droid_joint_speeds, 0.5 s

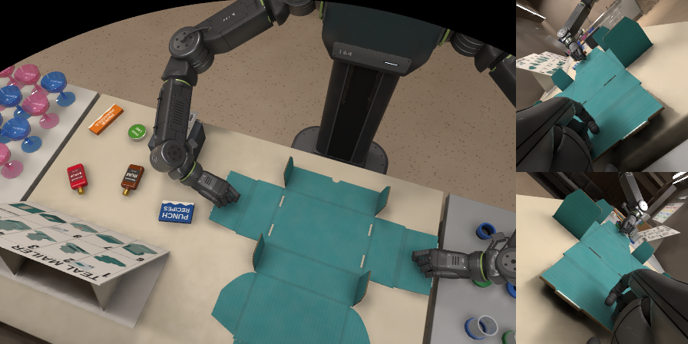R joints 56 53 -66 72 121 -68 -85, 523 -257 5, 1 19 -98, 6 98 19, 26, tips 13 13 91, 13 66 91, 5 37 63, -8 34 56, -18 33 50. L joints 71 56 -92 70 138 -63 -93, 525 273 5, 1 -19 -98, -6 98 -19, 25, tips 13 -14 90, 13 -66 92, 5 -36 63, -8 -33 56, -18 -33 50. Torso joints 689. Base. Camera 903 -6 942, -45 -18 -87, -34 94 -2

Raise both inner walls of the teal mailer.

[-0.02, -0.04, 0.02, 0.08, 0.01, 0.08, 0.06, 0.68, 0.000, 0.000, 0.000, 0.000, 0.000, 0.000, 0.000, 0.000, 0.000, 0.000, 0.000, 0.000, 0.000, 0.000, 0.000, -0.03, -0.03, 0.04, 0.05, 0.05, 0.05, 0.02, 0.70, 0.000, 0.000, 0.000, 0.000, 0.000, 0.000, 0.000, 0.000, 0.000, 0.000, 0.000, 0.000, 0.000, 0.000, 0.000, 0.000, 0.000, 0.000, 0.000]
